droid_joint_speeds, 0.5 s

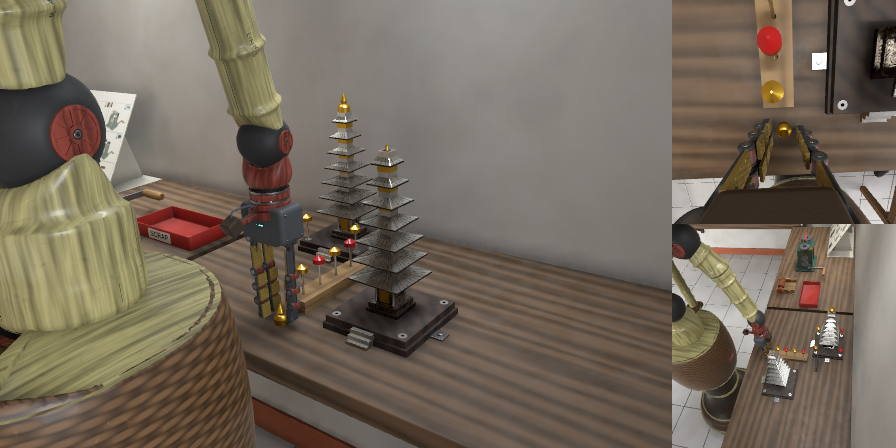R joints -8 -4 65 102 0 17 9, 391 48 33, 0 0 -100, -1 -100 0, 37. Torso joints 251. Base. Camera -257 -604 514, 73 59 -35, 61 -79 -5

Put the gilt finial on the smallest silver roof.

[0.01, 0.04, 0.02, -0.03, 0.06, -0.03, -0.07, 1.00, 0.000, 0.000, 0.000, 0.000]
